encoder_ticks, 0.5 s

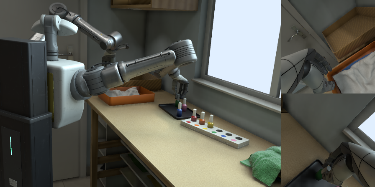R joints 104 79 -112 114 62 -59 91, 681 -377 71, 0 0 -100, 92 -39 0, 9, tips 16 35 134, 25 60 136, 6 59 135, -11 54 131. L joints 130 39 -105 112 108 -86 144, 571 37 167, -5 -9 -99, -54 -84 11, 28, tips 15 -28 134, 25 -72 135, 6 -73 136, -11 -73 131. Torso joints 526. Base. Camera -917 -1008 517, 85 47 -25, 50 -87 5
3226,2946,775,3347,2752,1377,3078,9,16,35,134,25,60,136,6,59,135,-11,54,131,3528,2491,856,3325,3272,1069,3689,28,15,-28,134,25,-72,135,6,-73,136,-11,-73,131,526,0,0,2048

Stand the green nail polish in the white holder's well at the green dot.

3288,2972,813,3338,2845,1323,2996,0,16,44,132,24,53,134,6,58,135,-11,54,131,3529,2491,856,3326,3272,1069,3689,28,15,-28,134,25,-73,135,6,-73,136,-11,-73,131,526,0,0,2048
